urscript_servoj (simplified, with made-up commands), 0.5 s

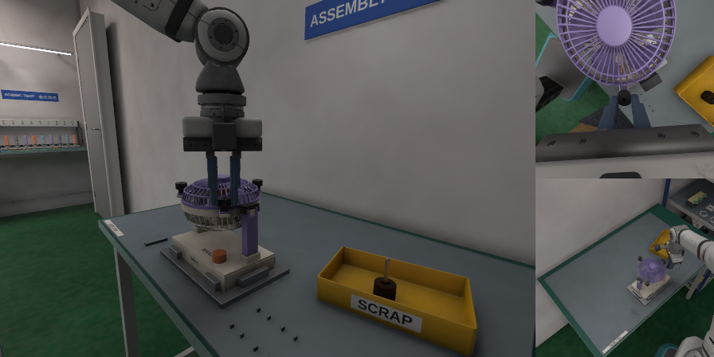R joints 43 13 107 0 60 -88, 399 -322 167, -1 0 -100, 70 -72 -1, 19. Torso joints 372. Base. Camera 98 -593 275, 83 53 -19, 54 -84 1
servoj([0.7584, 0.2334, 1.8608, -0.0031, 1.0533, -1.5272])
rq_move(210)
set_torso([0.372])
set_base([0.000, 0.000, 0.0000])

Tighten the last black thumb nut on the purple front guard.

servoj([0.7569, 0.2325, 1.8624, -0.0024, 1.0524, -1.5138])
rq_move(176)
